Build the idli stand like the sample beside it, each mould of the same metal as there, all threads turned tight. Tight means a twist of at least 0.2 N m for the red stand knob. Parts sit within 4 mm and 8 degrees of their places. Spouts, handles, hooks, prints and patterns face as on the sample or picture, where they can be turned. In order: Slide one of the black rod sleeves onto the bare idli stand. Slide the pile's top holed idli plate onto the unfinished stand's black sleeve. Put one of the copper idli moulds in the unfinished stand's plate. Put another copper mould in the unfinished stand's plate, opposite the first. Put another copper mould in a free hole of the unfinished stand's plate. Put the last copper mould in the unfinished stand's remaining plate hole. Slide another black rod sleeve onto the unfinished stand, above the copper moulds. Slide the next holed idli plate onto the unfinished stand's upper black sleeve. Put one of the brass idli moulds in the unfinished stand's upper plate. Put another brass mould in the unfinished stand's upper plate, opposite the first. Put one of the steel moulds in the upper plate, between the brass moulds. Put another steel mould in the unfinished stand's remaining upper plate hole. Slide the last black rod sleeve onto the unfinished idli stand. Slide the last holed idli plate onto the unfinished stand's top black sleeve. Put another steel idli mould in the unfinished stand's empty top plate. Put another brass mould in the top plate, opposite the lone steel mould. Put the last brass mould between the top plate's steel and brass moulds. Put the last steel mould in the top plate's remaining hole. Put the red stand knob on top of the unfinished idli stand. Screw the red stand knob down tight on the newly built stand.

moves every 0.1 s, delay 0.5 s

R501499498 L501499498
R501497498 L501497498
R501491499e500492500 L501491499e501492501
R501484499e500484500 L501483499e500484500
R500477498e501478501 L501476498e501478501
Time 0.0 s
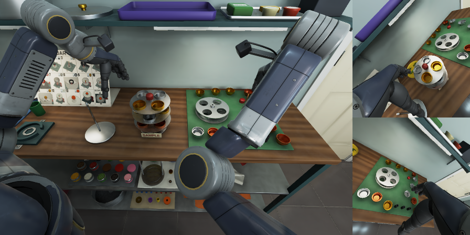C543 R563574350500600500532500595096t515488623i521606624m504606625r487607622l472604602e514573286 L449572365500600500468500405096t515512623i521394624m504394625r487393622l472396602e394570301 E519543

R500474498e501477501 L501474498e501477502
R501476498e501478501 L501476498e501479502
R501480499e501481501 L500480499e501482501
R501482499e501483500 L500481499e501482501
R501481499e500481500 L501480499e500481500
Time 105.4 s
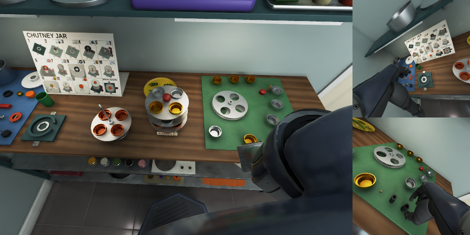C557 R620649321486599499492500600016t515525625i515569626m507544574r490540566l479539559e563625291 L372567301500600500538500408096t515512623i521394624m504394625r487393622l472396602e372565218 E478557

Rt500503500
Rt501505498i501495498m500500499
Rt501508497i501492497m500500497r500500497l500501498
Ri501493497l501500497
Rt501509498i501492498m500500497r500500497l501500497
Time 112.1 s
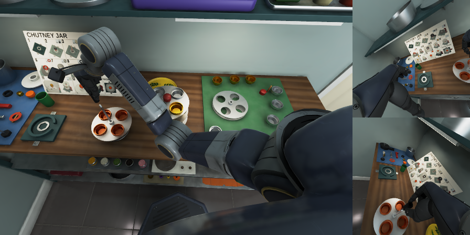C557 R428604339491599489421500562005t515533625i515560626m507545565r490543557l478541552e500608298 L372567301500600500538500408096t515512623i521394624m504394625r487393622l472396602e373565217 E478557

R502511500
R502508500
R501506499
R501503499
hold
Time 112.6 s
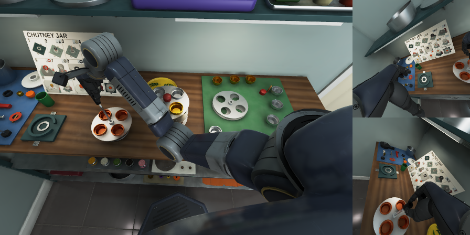C557 R428608340491599489421500562005t516533625i515560626m507545565r490543557l478541552e501609297 L372567301500600500538500408096t515512623i521394624m504394625r487393622l472396602e373565217 E478557

hold
hold
R502504500497500502500
R502509501495500504500
R503515501493500506500
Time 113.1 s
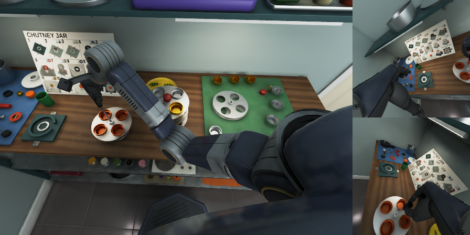C557 R428612340491599489421500562005t516533625i515560626m507545565r490543557l478541552e502611296 L372567301500600500538500408096t515512623i521394624m504394625r487393622l472396602e373565217 E478557

R503518501492500507500
R503519501491500507500e506508492
R503521501491500507500
R502528500494500505500
R502533500
R501530500499500501500
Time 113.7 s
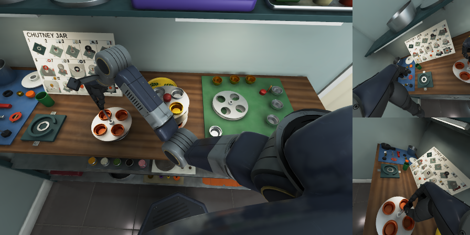C557 R428617340485597481421500562005t516533625i515560626m507545565r490543557l479541552e504613295 L372567301500600500538500408096t515512623i521394624m504394625r487393622l472396602e373565217 E478557

R501524499
R502518499
R501513499
R501508499t500508497
R501504499t500506498i501493498
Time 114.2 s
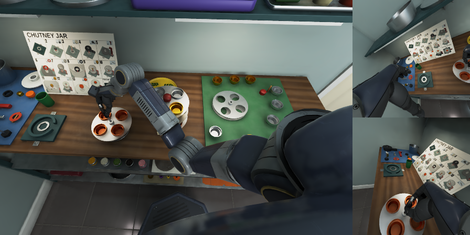C557 R429632340477593471421500561005t516533625i515560626m507545565r490543557l478541552e509619290 L372567301500600500538500408096t515512623i521394624m504394625r487393622l472396602e373565217 E478557

R501502500t500502499i500498499
R501501500t501499500i500501500
Rt501498500i500502500
Rt501497500i500503500
Rt500496500i499504500
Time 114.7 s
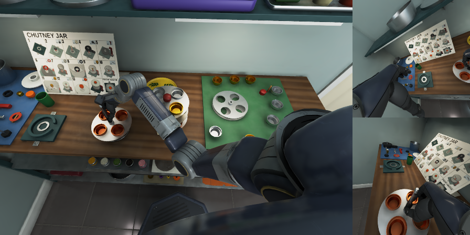C557 R429640340477593470421500561005t515533625i515560626m507545565r490543557l479541552e512621288 L372567301500600500538500408096t515512623i521394624m504394625r487393622l472396602e373565217 E478557

R502499499t499494500i499507500m500500502r500500502l500499502
Rt499496500m500497505r500497504
R502494500t499497500i500505500m500498505r500497504l500499505
R503485501m500500502r500498504
R505475504t500499500m500500502r500499503l501499504
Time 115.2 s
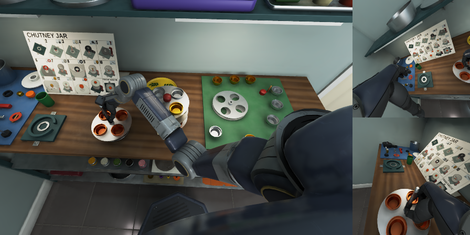C557 R428640340477593470421500561009t516529625i515563626m507545565r490543557l478541552e512621288 L372567301500600500538500408096t515512623i521394624m504394625r487393622l472396602e373565217 E478557

R507466506m499500502r500500502l501500502
R509458508r500500502
R512451510500501500500m500500502l500500501
R517449513t500499500m500500502r500501501
R521451516500502500500m500500502r500501501
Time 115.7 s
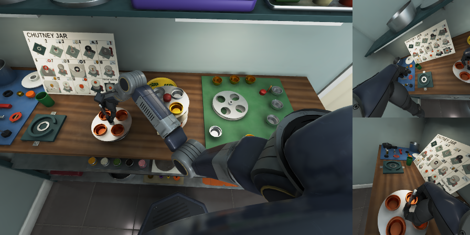C557 R429636341477593470421500562018t515524625i515570626m507543570r490539563l478539558e512621289 L372567301500600500538500408096t515512623i521394624m504394625r487393622l472396602e373565217 E478557

R526456520500503500500m500501502
R533463524500504499500
R539474526501505499500
R544487528501505500500
R548498524500506500500
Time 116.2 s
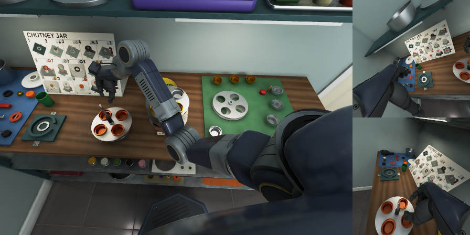C557 R435612347476593471422500563018t515524625i515571626m506543573r490540565l479539560e507614297 L372567301500600500538500408096t515512623i521394624m504394625r487393622l472396602e373565217 E478557

R551507516500506499500
R553513509501506499500
R553516505501506499500
R553517504500506499500e518515493
R553517503500506499500
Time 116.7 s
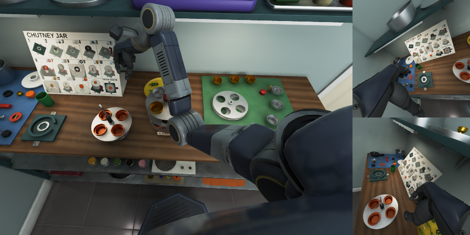C557 R455598361474593474428500569019t515523625i515571626m506544574r490540566l479539560e508606308 L372567301500600500538500408096t515512623i521394624m504394625r487393622l472396602e373565217 E478557

R553518503500506499500
R553518503500506499500
R553517503501506500500
R553517503501506500500
R554517503500506499500
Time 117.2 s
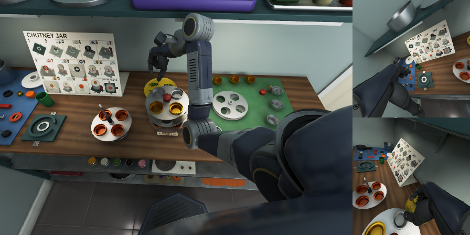C557 R483606366473594478437500577019t515523625i515571626m506544574r490540566l479539560e519614307 L372567301500600500538500408096t515512623i521394624m504394625r487393622l472396602e373565217 E478557

R553517503500506499500
R552517503500506499500
R553517503500506499500
R553517503500506499500
R553517503501506499500
